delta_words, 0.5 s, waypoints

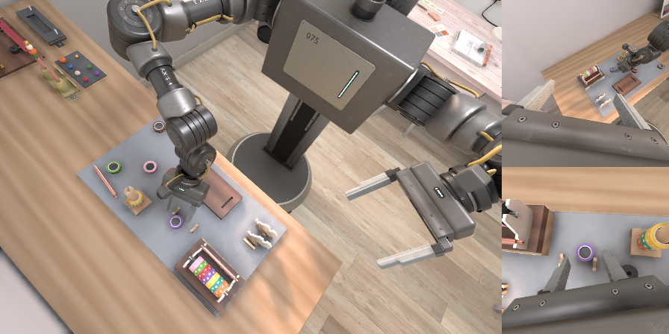R -77 712 176, -20 86 -48, -92 0 39, 58. L 261 371 84, -72 64 -26, -11 27 96, 110. Camera 1566, 16 89 42, 98 -18 0

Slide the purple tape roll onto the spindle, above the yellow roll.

R left 7 down 30 near 17 L right 0
